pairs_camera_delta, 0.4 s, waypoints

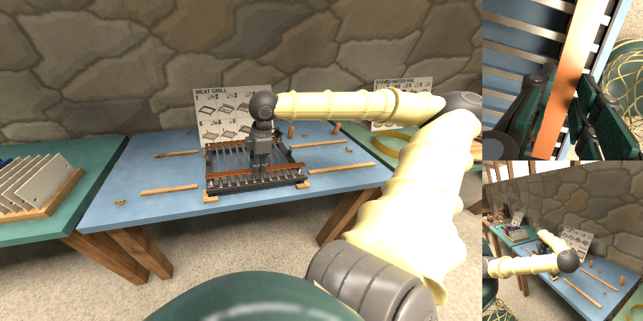R 63 24 601, -1 76 65, 18 64 -75, 25. Base. Head -31 41. Camera 522, 0 -76 -65

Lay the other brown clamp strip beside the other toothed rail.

position x=+0 y=+5 z=+4 rotation rx=+0.0 ry=+0.0 rz=-0.2 grip=-24 | base forward=+0 left=+0 turn_left=+0.0
